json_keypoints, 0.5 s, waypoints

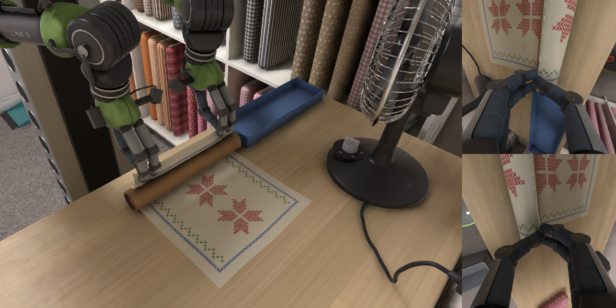R 426 -95 70, 46 0 -89, 89 0 46, 0, tips 0 0 143, 12 10 145, -12 10 146. L 424 96 71, 46 0 -89, -89 0 -46, 0, tips 0 0 143, 12 -10 145, -12 -10 145. Base. Camera 821 -301 482, -51 56 -65, 71 70 4
{"right": {"points": [370.7, -95.1, 176.6, 416.7, -94.8, 65.4, 434.5, -94.8, 74.5], "thumb": [0.0, -0.4, 143.4], "index": [11.5, 9.7, 145.3], "middle": [-11.5, 10.5, 145.6]}, "left": {"points": [369.3, 96.4, 177.6, 415.6, 95.8, 66.4, 433.3, 95.8, 75.6], "thumb": [0.0, -0.1, 143.2], "index": [11.5, -9.6, 145.5], "middle": [-11.5, -9.8, 145.4]}, "base": [0.0, 0.0, 0.000]}

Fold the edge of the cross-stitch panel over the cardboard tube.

{"right": {"points": [392.6, -95.0, 172.8, 438.2, -95.3, 61.3, 456.1, -95.4, 70.4], "thumb": [0.0, 7.5, 139.5], "index": [11.5, 3.4, 143.0], "middle": [-11.5, 3.3, 143.1]}, "left": {"points": [391.0, 96.4, 173.4, 436.9, 96.5, 62.1, 455.2, 96.5, 71.5], "thumb": [0.0, -8.5, 138.6], "index": [11.5, -2.5, 142.2], "middle": [-11.5, -3.1, 142.3]}}
